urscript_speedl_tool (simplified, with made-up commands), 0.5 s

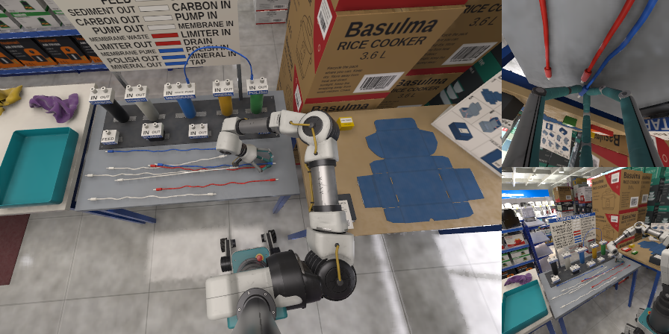R 92 954 389, 64 77 4, 1 -7 100, 6, tips 0 -13 198, 3 6 196, -5 6 196. Base. Camera 1736, 0 93 36, 100 0 0

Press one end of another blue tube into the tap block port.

speedl(in_tool([-0.037, 0.043, -0.063, -0.26, 0.13, 0.66]), a=5)
rq_move(176)
set_thumb([0.000, 0.009, -0.006])
set_index([-0.012, -0.006, -0.011])
set_middle([0.012, -0.007, -0.010])
set_base([0.000, 0.000, 0.000])
